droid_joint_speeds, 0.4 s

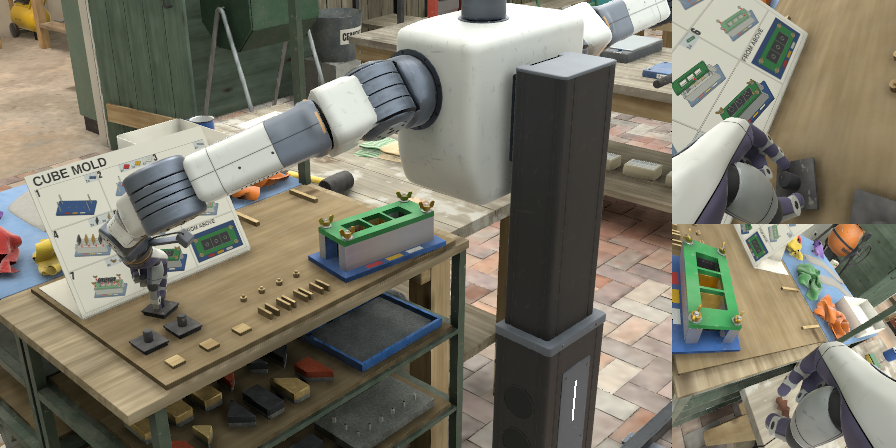R joints 40 100 -65 121 106 -31 -33, 389 -383 203, 0 0 -100, 74 67 0, 11, tips 15 29 125, 15 66 126, 7 44 74, -10 40 66, -21 39 60. L joints 51 66 -82 80 109 -30 -49, 530 386 41, -1 1 -100, -73 68 1, 17, tips 15 -25 125, 16 -69 125, 7 -44 74, -10 -41 66, -22 -39 59. Torso joints 816. Base. Camera -837 1092 861, 69 -59 -41, -67 -75 -4

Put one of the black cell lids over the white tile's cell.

[0.00, 0.00, 0.00, 0.00, 0.00, 0.00, 0.00, 0.88, 0.000, 0.000, 0.000, 0.000, 0.000, 0.000, 0.000, 0.000, 0.000, 0.000, 0.000, 0.000, 0.000, 0.000, 0.000, 0.00, 0.00, 0.00, 0.00, 0.00, 0.00, 0.00, 0.98, 0.000, -0.018, -0.002, 0.000, 0.012, 0.000, 0.000, 0.000, 0.000, 0.000, 0.000, 0.000, 0.000, 0.000, 0.000, 0.000, 0.000, 0.000, 0.000]
